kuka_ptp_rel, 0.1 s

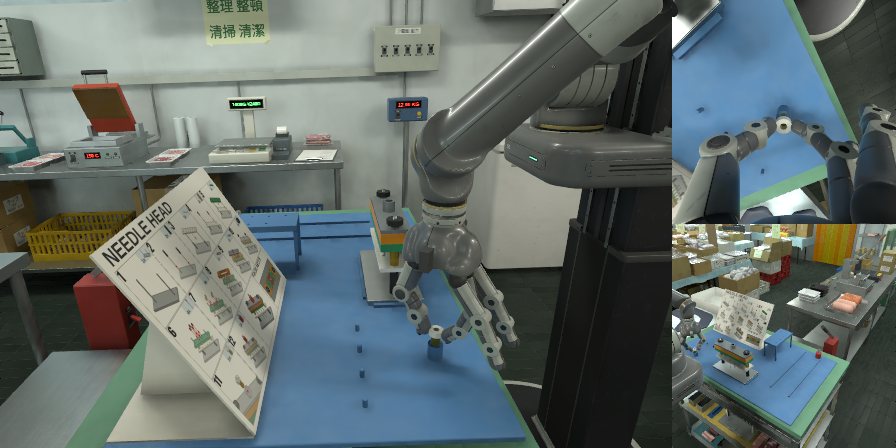R joints -89 58 -54 116 -95 -55 40, 396 336 70, 0 1 -100, -82 57 0, 17, tips 0 -22 176, 30 104 172, 0 19 178, -30 100 174. Torso joints 884. Base. Camera 541 902 458, 1 -94 -35, -100 0 -3

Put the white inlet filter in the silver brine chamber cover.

PTP_REL {A1 -1.01, A2 -2.23, A3 -2.14, A4 0.99, A5 -2.11, A6 -1.22, A7 1.10}
GRIP(2.7)
SET_index({index_x 0.0, index_y -0.8, index_z 1.0})
